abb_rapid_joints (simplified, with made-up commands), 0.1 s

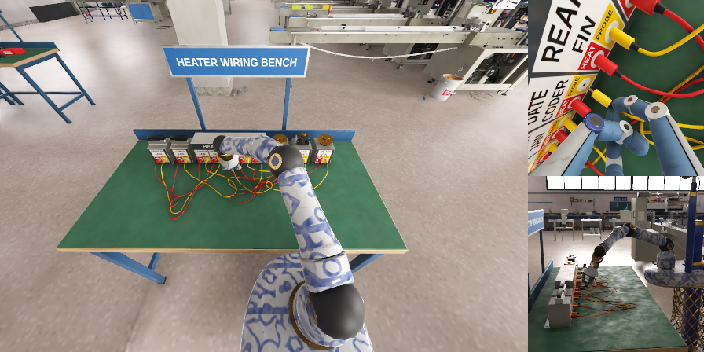R joints -13 64 40 63 -62 53 -119, 672 315 38, 40 -1 -92, -92 -3 -40, 13, tips 0 28 102, 8 -1 142, -8 0 142. Torso joints 540. Base. Head 0 49. Camera 18 151 711, 66 0 -75, 0 -100 0
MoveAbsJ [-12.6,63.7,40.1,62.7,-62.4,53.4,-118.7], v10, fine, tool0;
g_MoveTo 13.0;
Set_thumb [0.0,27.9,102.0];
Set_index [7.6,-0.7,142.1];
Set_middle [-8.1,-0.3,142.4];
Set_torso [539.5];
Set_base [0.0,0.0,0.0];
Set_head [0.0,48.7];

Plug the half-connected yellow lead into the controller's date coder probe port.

MoveAbsJ [-13.1,64.8,40.1,60.1,-62.0,54.3,-119.7], v150, fine, tool0;
g_MoveTo 0.0;
Set_thumb [0.0,27.8,101.5];
Set_index [-4.6,-2.0,135.5];
Set_middle [3.8,-1.7,135.8];
